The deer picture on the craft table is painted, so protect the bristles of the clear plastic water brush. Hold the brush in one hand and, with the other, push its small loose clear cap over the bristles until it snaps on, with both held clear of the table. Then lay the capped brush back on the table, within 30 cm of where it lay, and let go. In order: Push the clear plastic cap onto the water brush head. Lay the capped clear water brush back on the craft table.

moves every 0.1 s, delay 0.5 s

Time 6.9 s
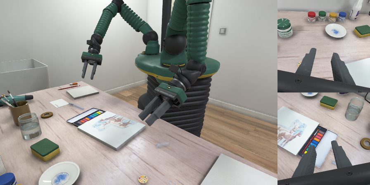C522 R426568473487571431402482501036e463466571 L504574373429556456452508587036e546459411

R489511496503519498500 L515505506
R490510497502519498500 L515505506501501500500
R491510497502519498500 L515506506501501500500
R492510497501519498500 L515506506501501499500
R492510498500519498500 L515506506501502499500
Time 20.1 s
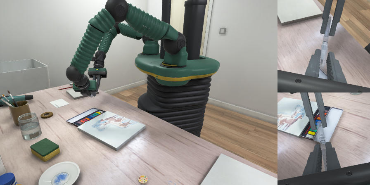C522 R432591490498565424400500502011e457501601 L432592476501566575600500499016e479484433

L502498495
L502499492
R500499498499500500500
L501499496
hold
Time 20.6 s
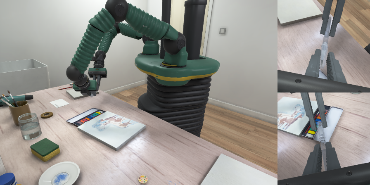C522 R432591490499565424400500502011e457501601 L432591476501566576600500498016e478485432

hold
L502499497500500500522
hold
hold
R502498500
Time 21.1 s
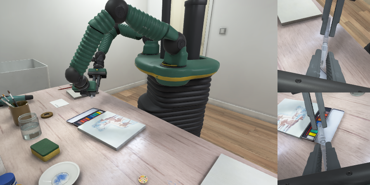C522 R432591488499564423400500501011e456503601 L432591474502564577600500498014e478486431

L501497499
L501492493
R500499500 L501485485
R498499503500502500500 L500474475
R494500505500505500500 L500465468
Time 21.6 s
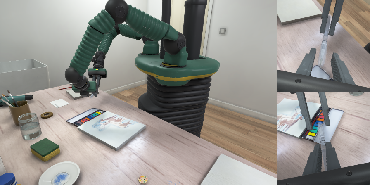C522 R432591489499564423400500502011e457503601 L432591474502564577600500498036e479486431

R484506504500510500500 L501461466
R474514500500513501500 L500461469
R471525497500513501500 L500468476
R474532495500512500500 L500476483
R483532496501509500500 L501487492
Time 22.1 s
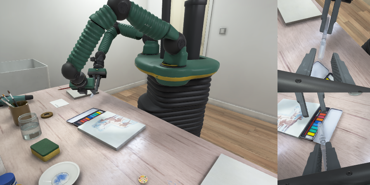C522 R430592490496564423400500505011e457502602 L432582464502564576600500498036e482481429

R492526498501505501500 L501495498
R497518500
R500511500
R500506500
R501503500
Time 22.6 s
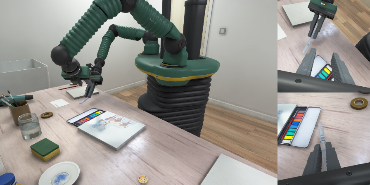C522 R417607488480564426403500526011e451509595 L431567453502564576600500498036e487476427

hold
hold
R501500501500500499524
hold
hold
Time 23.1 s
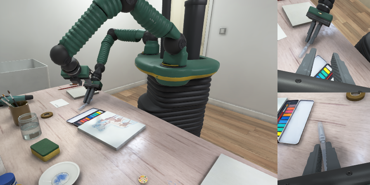C522 R417611488479564426404500527012e450515593 L431567453502564577600500498036e487476427

hold
R501493500
R502484501
R502472503
R503460506
R504452510
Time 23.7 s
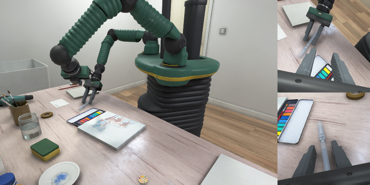C522 R417612488480564426404501527035e450515594 L431567453502564577600500498036e487476427

R505450513
R505457513
R504467511
R503479507
R502491503500500500500
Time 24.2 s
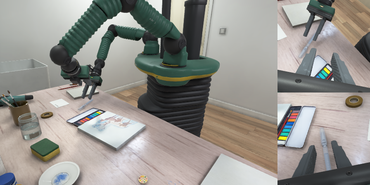C522 R418596491479564426404500527035e454501596 L431568453502564577600500498036e487476427

hold
hold
hold
hold
hold
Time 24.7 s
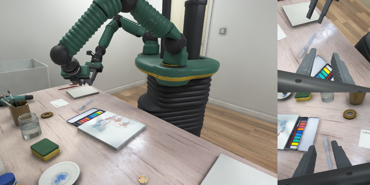C522 R419582496479564426404500527035e462489601 L431567453502564577600500498036e487476427

hold
hold
hold
hold
hold
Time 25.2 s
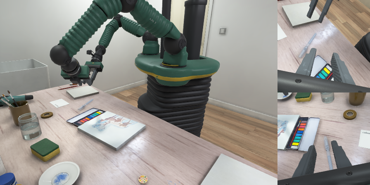C522 R419582496479564426404500527035e462490601 L431567453502564577600500498036e487476427

hold
hold
hold
hold
hold
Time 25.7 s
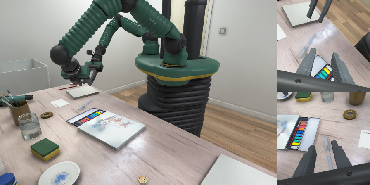C522 R419582496479564426404500527035e462490601 L431567453502564577600500498036e487476427

done
